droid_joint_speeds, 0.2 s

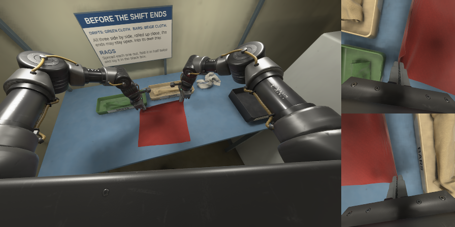R joints 88 6 -125 60 -48 19 50, 629 -101 49, 2 16 -99, 98 20 5, 2. L joints 87 20 -121 83 -47 1 74, 580 155 38, 9 -17 -98, -98 -19 -6, 2. Torso joints 838. Base. Head -3 57. Camera 121 -3 671, 54 -3 -84, -5 -100 0

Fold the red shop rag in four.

[0.22, 0.18, 0.16, 0.57, -0.17, -0.26, 0.21, 1.00, 0.14, 0.05, 0.06, 0.29, -0.18, -0.10, 0.19, 1.00, 0.000, 0.000, 0.000, 0.00, 0.00, 0.00]
